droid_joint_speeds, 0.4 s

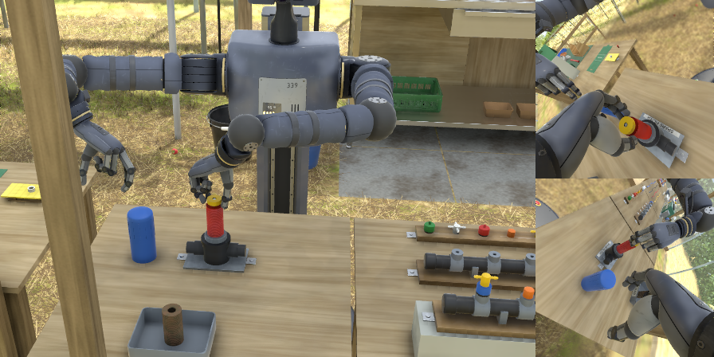R joints 109 78 -94 97 120 -77 -73, 490 -376 202, 28 -10 -95, 5 99 -9, 79, tips 15 -1 124, 23 94 125, 6 94 125, -10 40 66, -21 39 60. L joints 95 1 -86 64 124 -77 -61, 484 -136 164, 1 1 -100, 55 84 1, 38, tips 15 -20 125, 24 -73 125, 6 -73 126, -10 -40 65, -22 -40 59. Torso joints 650. Base. Camera 1762 42 930, -87 -4 -49, -5 100 0

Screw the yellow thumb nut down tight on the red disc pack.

[0.00, 0.00, 0.00, 0.00, 0.00, 0.00, 0.00, 0.18, 0.000, 0.000, 0.000, 0.000, 0.000, 0.000, 0.000, 0.000, 0.000, 0.000, 0.000, 0.000, 0.000, 0.000, 0.000, 0.51, 0.34, -0.61, 0.93, -0.59, 1.21, 2.24, 0.61, 0.000, 0.000, 0.000, 0.000, 0.000, 0.000, 0.000, 0.000, 0.000, 0.000, 0.000, 0.000, 0.002, 0.003, 0.003, 0.001, 0.000, 0.000, 0.000]
